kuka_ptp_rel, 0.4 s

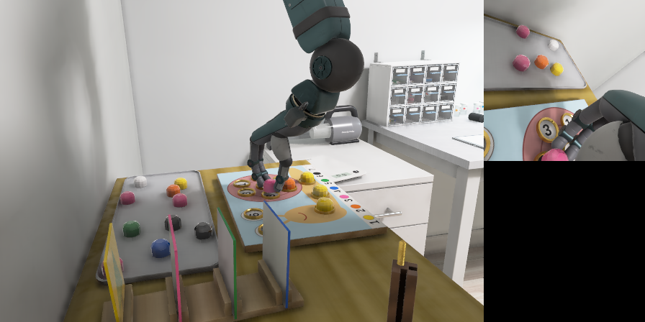R joints 42 87 119 -64 0, 322 -218 843, 2 -1 -100, 74 -67 2, 19, tips 15 29 124, 21 64 125, 3 63 125. Torso joints 919. Camera 323 413 1085, 7 -95 -30, -100 -7 -4

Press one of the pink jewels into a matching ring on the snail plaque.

PTP_REL {A1 0.00, A2 1.19, A3 -1.17, A4 -0.03, A5 0.00}
GRIP(4.9)
